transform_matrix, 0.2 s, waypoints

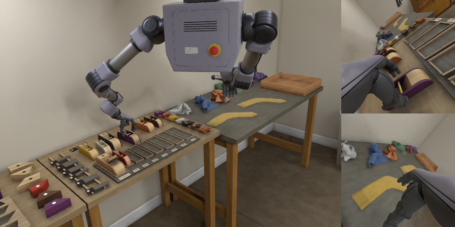R 628 -9 1017, -6 4 -100, 99 -11 -6, 96, tips 15 -12 123, 26 105 124, 5 106 125, -16 106 122, -40 102 103. L 267 527 909, 0 -1 -100, -90 44 0, 62, tips 15 -8 125, 24 -85 125, 5 -85 126, -11 -40 66, -27 -38 59. Base. Camera -1220 -233 1698, 88 29 -39, 28 -96 -6
right matrix: 0.109 0.993 -0.055 0.628 0.993 -0.106 0.044 -0.009 0.038 -0.060 -0.997 1.017; gripper: 0.096; thumb: 0.015 -0.012 0.123; index: 0.026 0.105 0.124; middle: 0.005 0.106 0.125; ring: -0.016 0.106 0.122; little: -0.040 0.102 0.103
left matrix: -0.443 -0.896 0.001 0.267 -0.896 0.443 -0.005 0.527 0.004 -0.003 -1.000 0.909; gripper: 0.062; thumb: 0.015 -0.008 0.125; index: 0.024 -0.085 0.125; middle: 0.005 -0.085 0.126; ring: -0.011 -0.040 0.066; little: -0.027 -0.038 0.059
base: 0.000 0.000 0.000

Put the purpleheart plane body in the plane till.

right matrix: 0.109 0.993 -0.056 0.628 0.993 -0.106 0.045 -0.009 0.038 -0.060 -0.997 1.017
left matrix: -0.442 -0.897 0.000 0.267 -0.897 0.442 -0.005 0.528 0.004 -0.002 -1.000 0.895; gripper: 0.054; thumb: 0.015 -0.012 0.125; index: 0.024 -0.081 0.125; middle: 0.005 -0.080 0.126
